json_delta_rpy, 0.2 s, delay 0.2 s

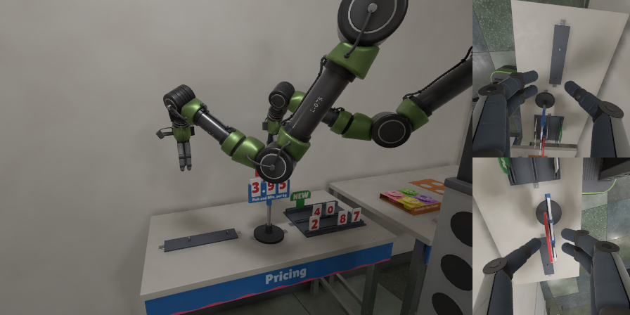R 440 299 1089, -6 -1 -100, -100 -7 6, 28, tips 0 -23 146, 12 22 147, -12 22 147. L 413 642 1090, 0 0 -100, 100 9 0, 38, tips 0 28 146, 12 -27 147, -12 -27 147. Base. Camera -411 597 1337, 95 -16 -27, -18 -98 -3

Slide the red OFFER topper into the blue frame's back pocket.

{"right": {"position": {"x": -3.6, "y": -41.7, "z": 1.1}, "rotation": {"roll": 0.5, "pitch": -1.0, "yaw": 0.4}, "grip": 0.24}}
